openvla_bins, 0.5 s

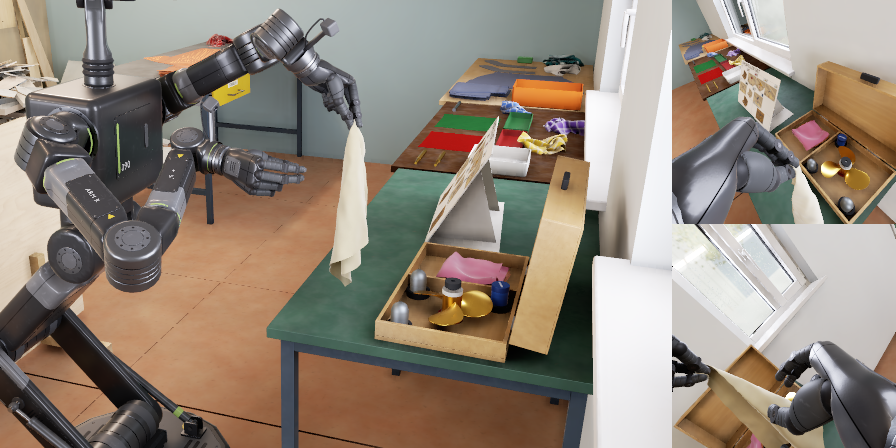R -80 -106 1477, 94 10 32, 27 35 -90, 30, tips 15 24 125, 23 70 126, 6 69 125, -10 41 66, -21 39 59. L 31 -198 1477, 33 94 9, -58 28 -77, 0, tips 16 -43 125, 26 -51 126, 8 -49 126, -10 -43 56, -22 -42 51. Base. Camera 1556, 2 -93 -36

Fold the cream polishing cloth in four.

128 128 130 128 131 128 80 128 128 128 128 128 128 128 128 128 128 128 128 128 128 128 129 128 127 131 123 126 0 128 128 128 128 128 128 128 128 128 128 128 128 128 128 128 128 128 128
